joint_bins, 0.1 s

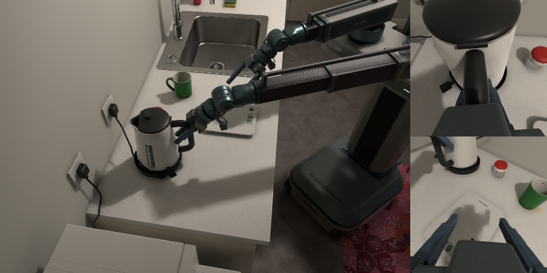R joints 11 0 32 0 -44 1, 648 -288 136, 71 -14 -69, -20 -98 0, 80. L joints -21 200 221 11 -49 -16, 955 -214 123, 56 -37 -74, -54 -84 1, 24. Torso joints 722. Camera 1278 501 1038, -34 -55 -76, -83 56 -4

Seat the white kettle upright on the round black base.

128 128 128 128 128 128 255 128 129 129 127 127 129 0 128
